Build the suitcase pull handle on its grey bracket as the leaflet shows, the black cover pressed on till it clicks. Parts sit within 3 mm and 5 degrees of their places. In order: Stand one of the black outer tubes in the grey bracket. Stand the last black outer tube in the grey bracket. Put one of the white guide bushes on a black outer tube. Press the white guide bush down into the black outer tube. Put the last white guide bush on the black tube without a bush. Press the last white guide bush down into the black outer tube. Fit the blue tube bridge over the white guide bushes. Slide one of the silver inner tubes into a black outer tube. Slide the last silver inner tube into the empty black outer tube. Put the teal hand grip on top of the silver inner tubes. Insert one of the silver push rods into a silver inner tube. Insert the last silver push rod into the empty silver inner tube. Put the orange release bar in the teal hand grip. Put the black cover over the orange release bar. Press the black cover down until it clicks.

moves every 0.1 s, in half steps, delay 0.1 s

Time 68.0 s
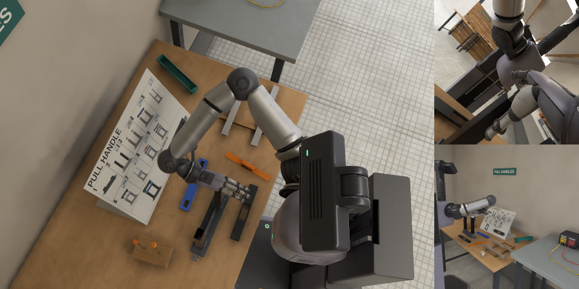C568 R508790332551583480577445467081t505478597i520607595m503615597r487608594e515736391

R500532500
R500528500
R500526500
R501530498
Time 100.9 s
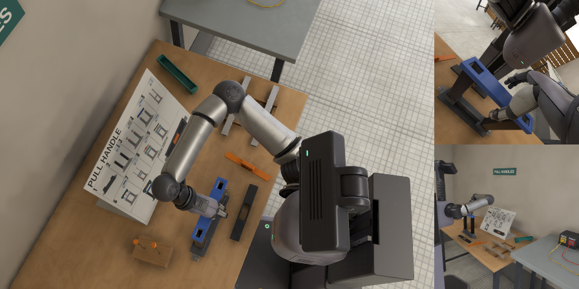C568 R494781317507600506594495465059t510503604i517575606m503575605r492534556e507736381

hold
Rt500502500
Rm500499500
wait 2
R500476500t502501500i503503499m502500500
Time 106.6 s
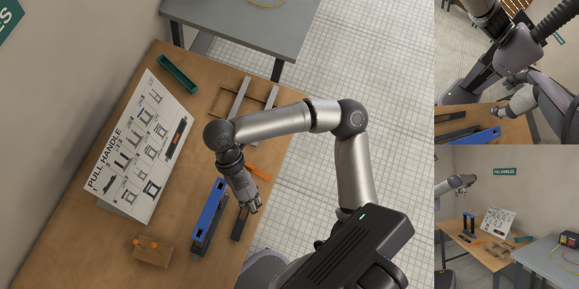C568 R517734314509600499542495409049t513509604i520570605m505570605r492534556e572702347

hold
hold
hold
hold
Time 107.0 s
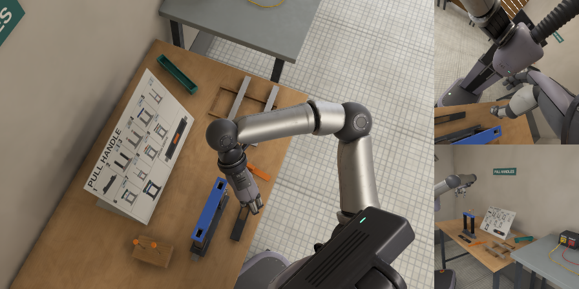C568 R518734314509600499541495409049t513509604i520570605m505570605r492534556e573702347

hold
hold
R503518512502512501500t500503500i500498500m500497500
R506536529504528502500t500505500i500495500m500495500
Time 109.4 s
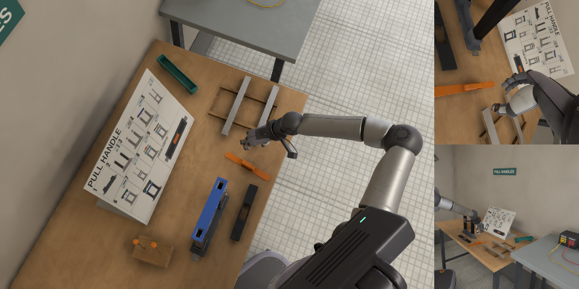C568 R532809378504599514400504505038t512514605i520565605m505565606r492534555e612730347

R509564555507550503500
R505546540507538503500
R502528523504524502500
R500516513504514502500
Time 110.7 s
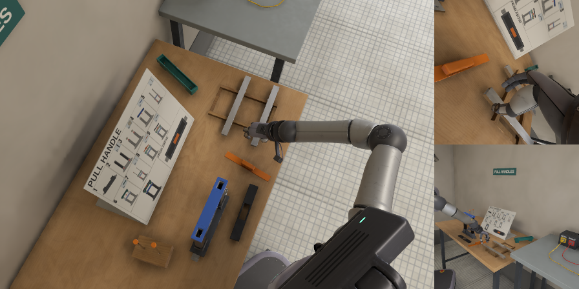C568 R534825389506598516407500537038t512514605i520565605m505565606r492534555e606737349

R500528500
R498518499
hold
hold
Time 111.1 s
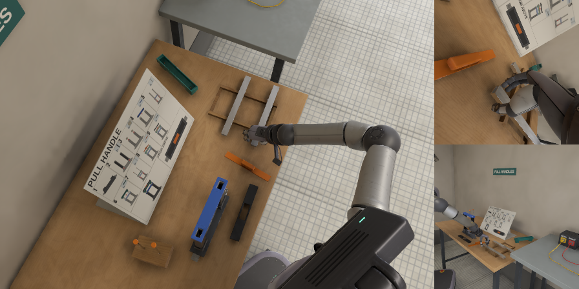C568 R534830389506598516407500537038t512514605i520565605m505565606r492534555e604739350

hold
Rt504507500i498494500
Rt504511500i498489500
hold
hold
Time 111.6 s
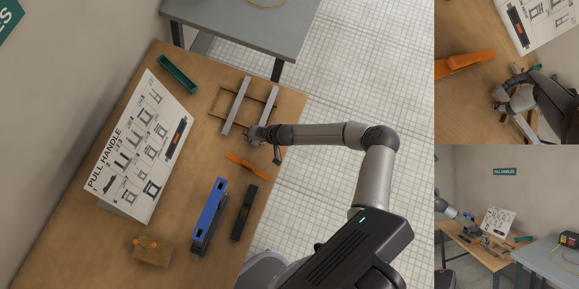C568 R534830389506598516407500537027t515521605i518557605m505565606r492534555e604739350

Rt500504500i499496500
Rt500505500i499494500
Rt501507499i499492499
Rt501509498i500491498
Rt501510496i500490496
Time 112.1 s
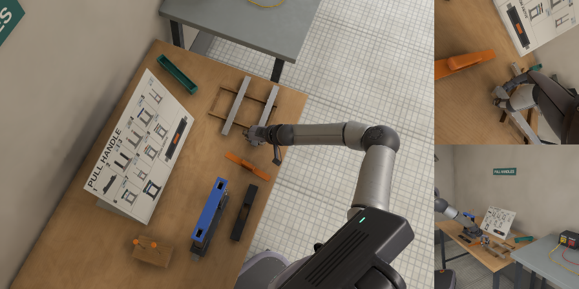C568 R534830389506598516407500537024t516523606i517554606m505565606r492534555e604739350

Rt502511495
hold
hold
hold
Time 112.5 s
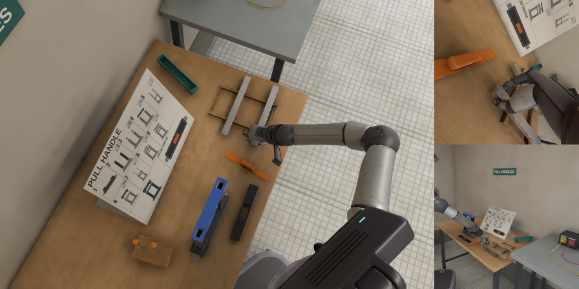C568 R534830389506598516407500537023t516524604i518554605m505565606r492534555e604739350

R501492498
R501482498
R500462500
R498442499
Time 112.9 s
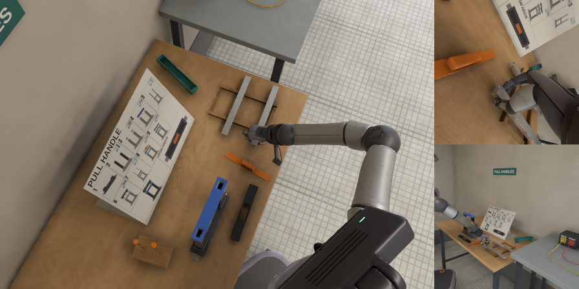C568 R534828389506598516407500537023t516524604i518555605m505565606r492534555e605737349

R498418499
R498400499
R498386499
R498380499
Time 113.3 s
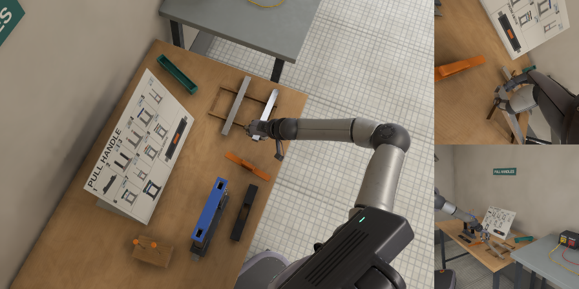C568 R534814389506598517407500537023t516524604i518555605m505565606r492534555e611730347

R499376497e544476474
R498376499
R500376500
R498376499
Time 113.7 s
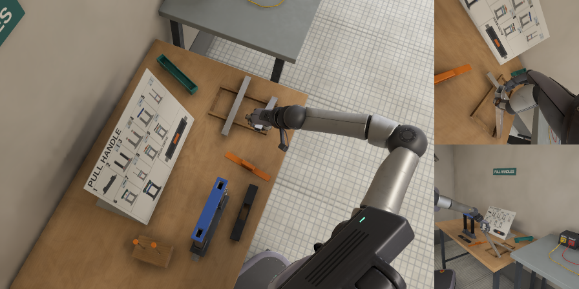C568 R534793389506598516407500537023t517524604i518555605m505565606r492534555e617726343

R495376496500498500500
R488378492500496500500
R476386486498490499500
R458392477498484499500
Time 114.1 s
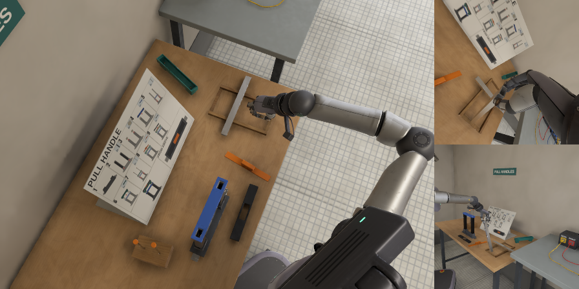C568 R533772388506598516407499536023t517524604i518555605m505565606r492534555e618722342

R433404463498474499500
R412416448500466500500e446456520
R397426432500456500500e433456523
R390432420499450502500e427460522
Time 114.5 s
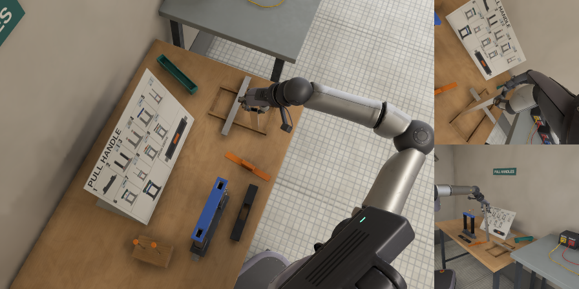C568 R522755382503599517402500521023t517524604i518555605m505565606r492534555e610714345

R395434409499446502500e425458517
R403434397497442501500e427464513
R416432388497440501500
R426430382497440501500
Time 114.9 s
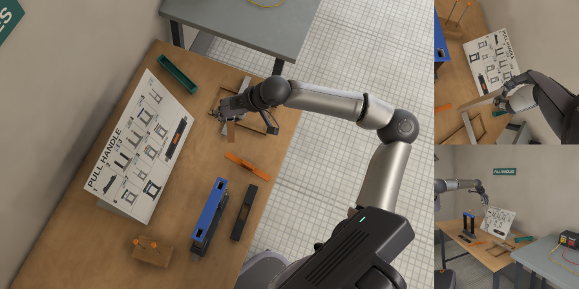C568 R504744367498599516401500489023t517524604i518555605m505565606r492534555e598707347

R438428376499440502500
R448428370499438502500
R458428366497438501500e442474496
R469430363497440501500e443476494
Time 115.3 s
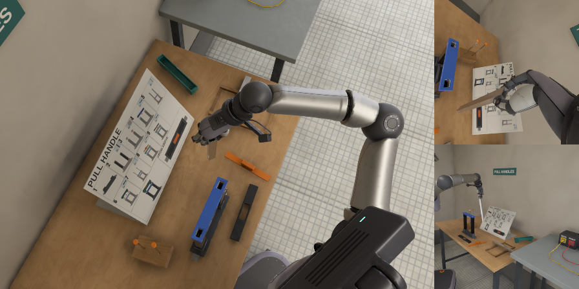C568 R493732346492599514411499454023t517524604i518555605m505565606r492534555e587701347

R482432362497442501500e449478491
R497436360497444501500e455474487
R512440361497444501500e462476486
R522446364497448501500e468476484
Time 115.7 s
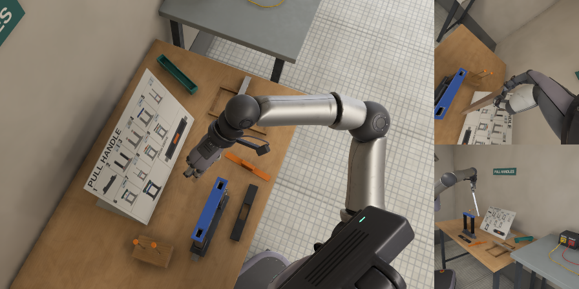C568 R490720322488599509432498427023t517524604i518555605m505565606r492534555e579697345

R527458375499454502500e474480485
R529474390500460500500
R525492417500470500500
R520506441498478499500
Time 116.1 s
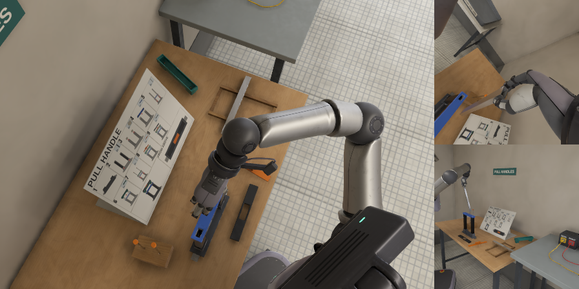C568 R494713301485599505454498411023t517524604i518555605m505565606r492534555e575694343

R509514467
R504518482498494499500
R501514494
hold
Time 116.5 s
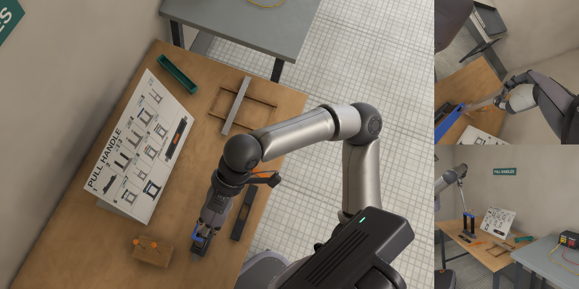C568 R496715295485599503461497408023t517524604i518555605m505565606r492534555e574694343

R500504500
hold
hold
hold
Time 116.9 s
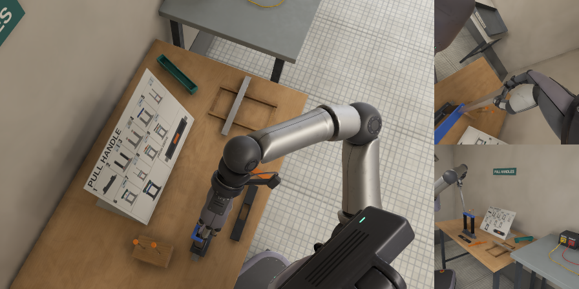C568 R496716295485599503461497408023t517524604i518555605m505565606r492534555e574695343

hold
R501502498501500503500
R503504499500500504500
R505506498500502509500
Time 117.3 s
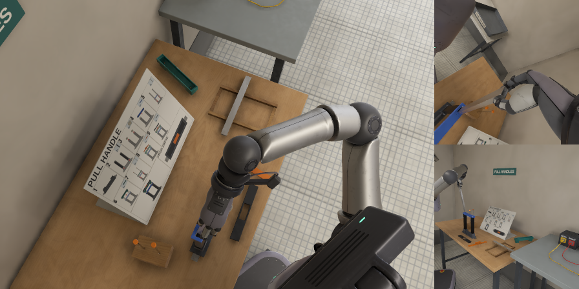C568 R496716295485599504461497408023t517524604i518555605m505565606r492534555e575695343

R505508498499502511500
R507508499501502512500
R505508498499502511500
R505506498500502509500
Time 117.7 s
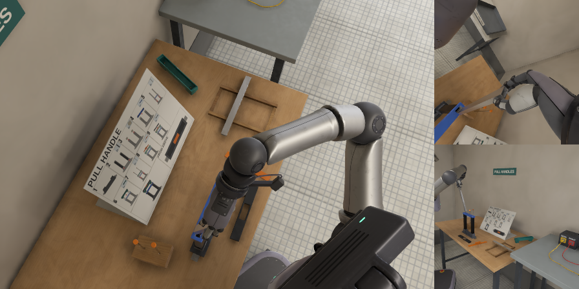C568 R497717295479598504460495408023t517524604i518555605m505565606r492534555e579696344

hold
R503504499
R501502498501500503500
hold
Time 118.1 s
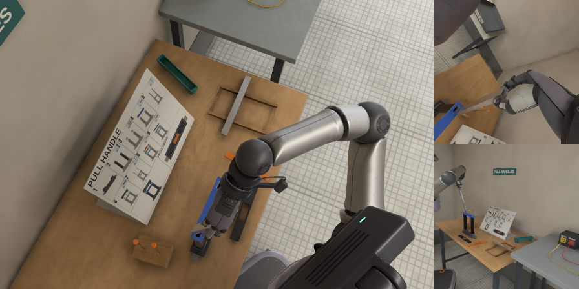C568 R498718295476597504460494409023t517524604i518555605m505565606r492534555e580697344

hold
hold
hold
R498502499
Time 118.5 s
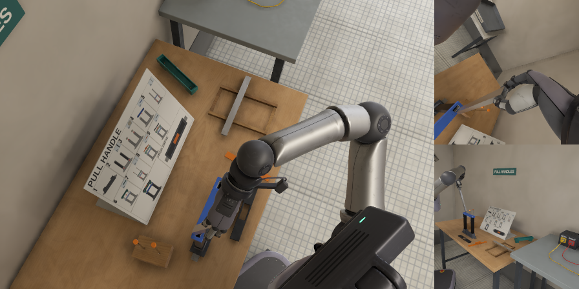C568 R498718295475597504460493409023t517524604i518555605m505565606r492534555e580697344

R498502499498498499500
R498504499497498501500
R499504502497496501500
hold
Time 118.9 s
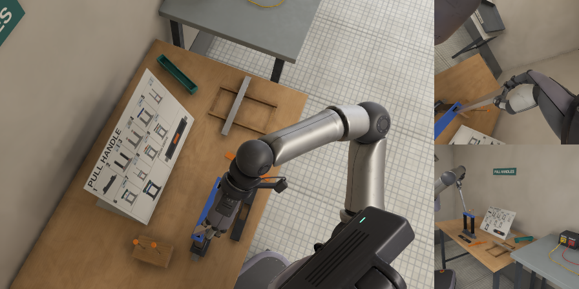C568 R498718295475597503461493408023t517524604i518555605m505565606r492534555e580697345

R500502500
R498502499498498499500
R498504499
R498504499497500496500
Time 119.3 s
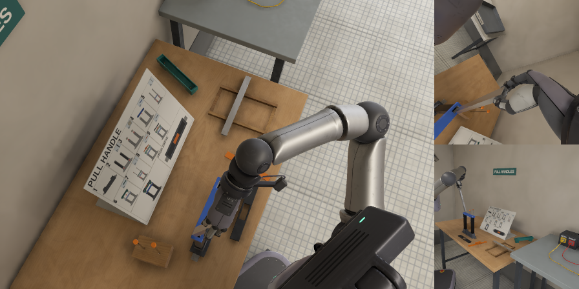C568 R498719295475597502462492408023t517524604i518555605m505565606r492534555e580698345

R498504499496500494500
R496504498496500489500
R496504500495500488500
R496502500495500487500
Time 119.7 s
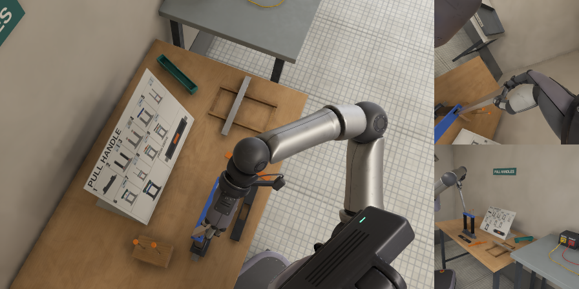C568 R497719295479598500462491408023t517524604i518555605m505565606r492534555e578698345

R497504501495500488500
R498504499495500491500
R498508499
R498508499499500497500
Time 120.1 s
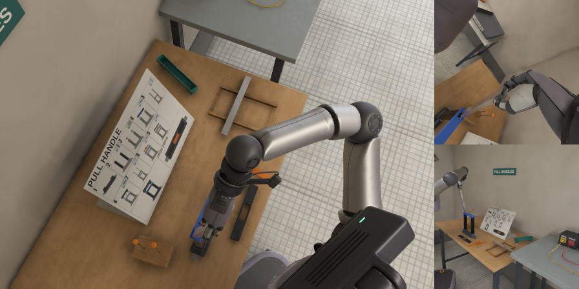C568 R497720295485599497461491408023t517524604i518555605m505565606r492534555e576698345

R498508499
R496510500
hold
hold
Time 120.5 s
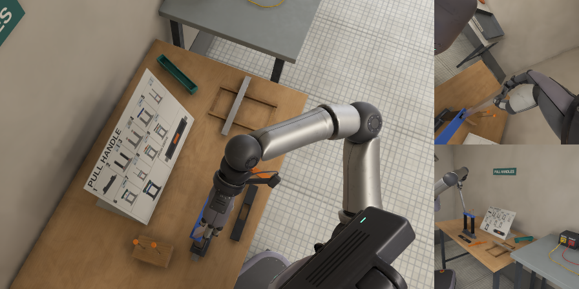C568 R497720295485599496461491408023t517524603i518555605m505565606r492534555e576698345

hold
R498504499
R498502499
R501498498502500501500
R501492498503500504500
R504488497504500506500
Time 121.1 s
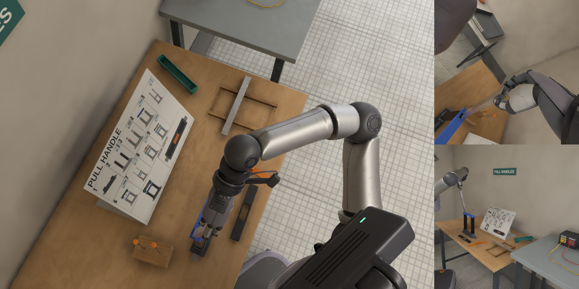C568 R497720295485599497461491408023t517524603i518555605m505565606r492534555e576698345

R504484495503500508500
R506484496505500509500
R504488497504500511500
R503492499505500509500
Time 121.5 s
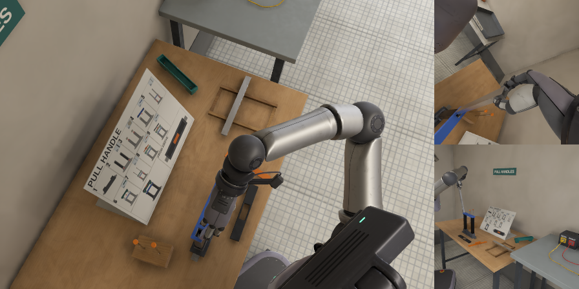C568 R498717295481598499462491408023t517524603i518555605m505565606r492534555e578697345

R501496498503500508500
hold
hold
hold
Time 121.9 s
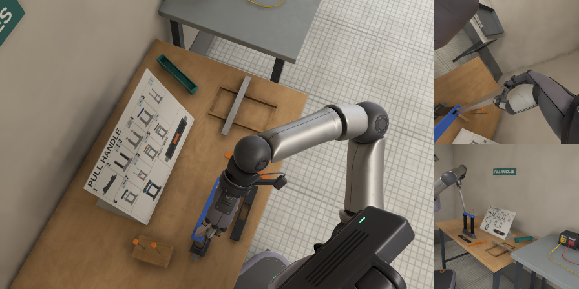C568 R498717295477597500462491408023t517524603i518555605m505565606r492534555e579697344

hold
hold
hold
hold
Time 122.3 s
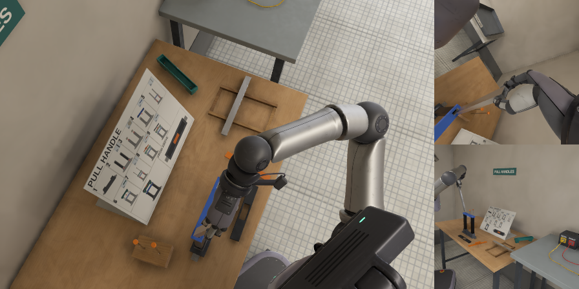C568 R498717295477597500462491408023t517524603i518555605m505565606r492534555e579697344

R500502500502500501500
hold
R500506500503502504500
R500506500
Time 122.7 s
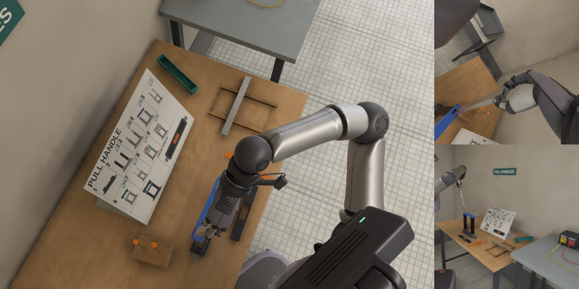C568 R498717295476597501462492408023t517524603i518555605m505565606r492534555e580697344

R500508500503504504500
R500506500503502504500
R500506500503502504500
Re500506504
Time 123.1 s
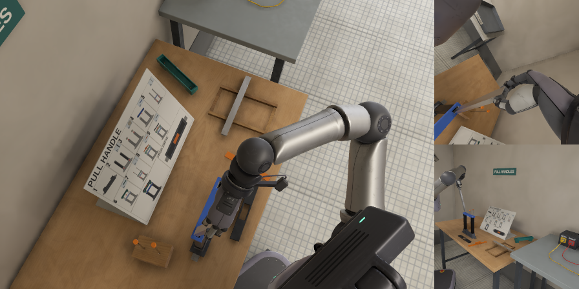C568 R498718295474597503461492408023t517524603i518555605m505565606r492534555e581697345

hold
R499502497
hold
hold
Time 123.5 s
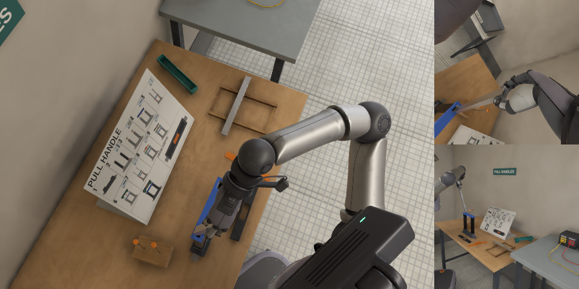C568 R498718295474596503460492409023t517524603i518555605m505565606r492534555e581698345

hold
hold
hold
R498502499
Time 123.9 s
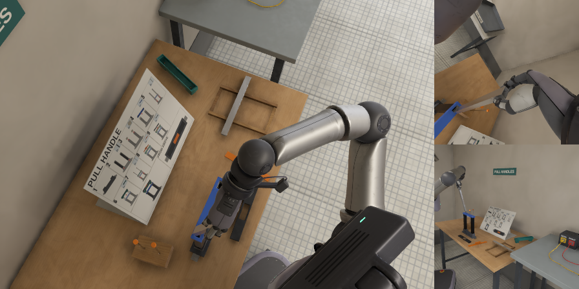C568 R498718295474596503460492409023t517524603i518555605m505565606r492534555e581698345

R498504499
hold
R499506497501500503500
R499506497
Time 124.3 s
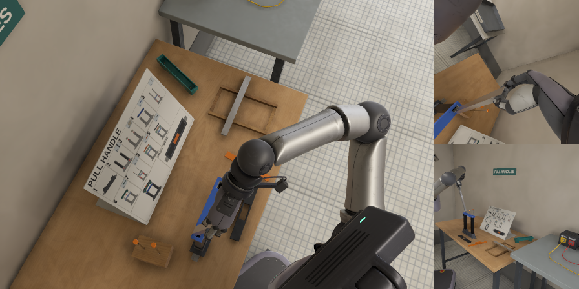C568 R498719295474596503460492408023t517524603i518555605m505565606r492534555e581698345

R498506499500500500500
R498504499499500497500
R496504500497500492500
R496504500496500489500
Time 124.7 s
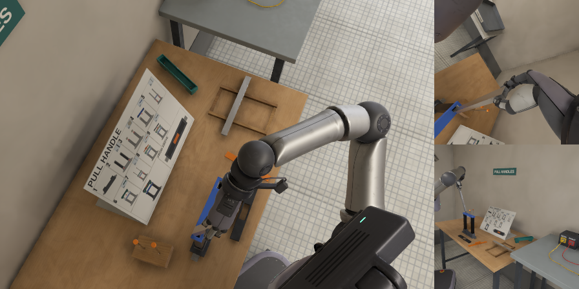C568 R498720295474596503460492408023t517524603i518555605m505565606r492534555e580698345

R496502500495500487500
R497502501495500487500
R498502499495500488500
R498506499495500491500
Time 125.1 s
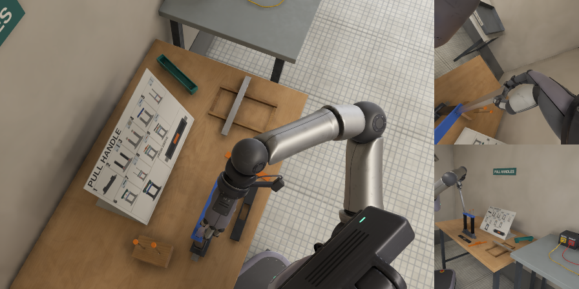C568 R497720295481598500460493409023t517524603i518555605m505565606r492534555e578698345

R496506498
R497508501
R498506499
hold
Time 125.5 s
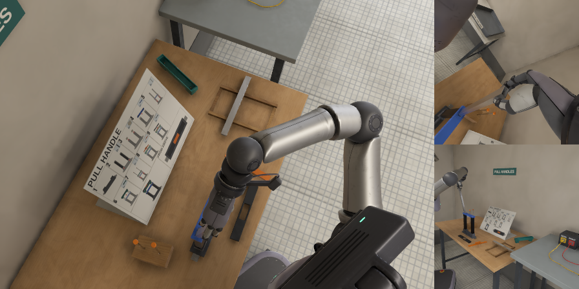C568 R497721295484599499460492409023t517524603i518555605m505565606r492534555e577698345

R498502499
hold
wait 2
R489500504496500494500
R476500508495500487500
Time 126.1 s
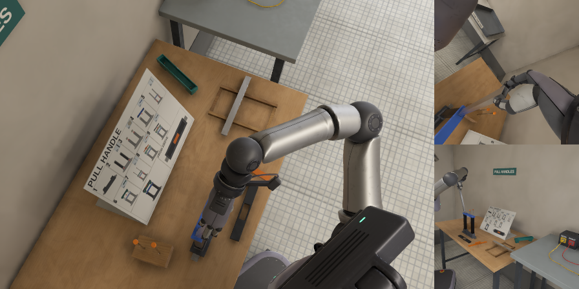C568 R497721295484599499460492409023t517524603i518555605m505565606r492534555e576698345

R459504516492500480500
R448508519491500478500
R447516523491500478500
R450526520491500478500
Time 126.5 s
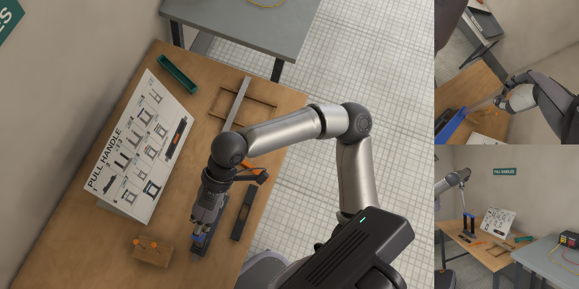C568 R491722298495600494459492409023t517524603i518555605m505565606r492534555e566698344

R467554513
R482582505
R496600500e498544521
R500606500
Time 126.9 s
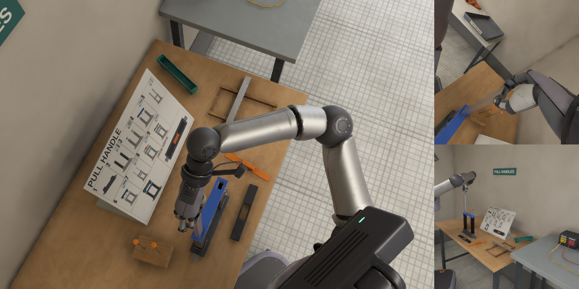C568 R485732300503600491458493409023t517524603i518555605m505565606r492534555e561703345

R500608500
R500608500
R501608498
R501606498
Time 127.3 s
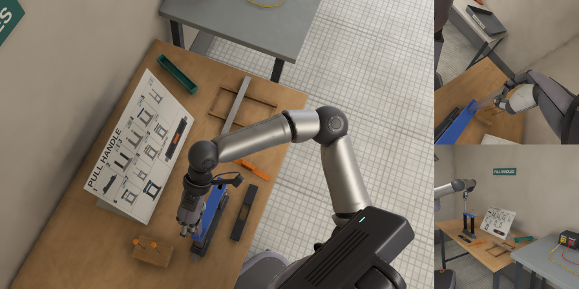C568 R485750300503600491458493409023t517524603i518555605m505565606r492534555e561711349

R499598497
R499586497
R499564497
R501544498e497524505
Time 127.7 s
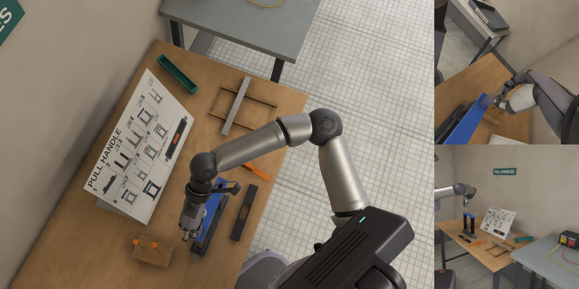C568 R485766300503600491458493409023t517524603i518555605m505565606r492534555e560716350

R501530498
R500524500
R500518500
R500514500
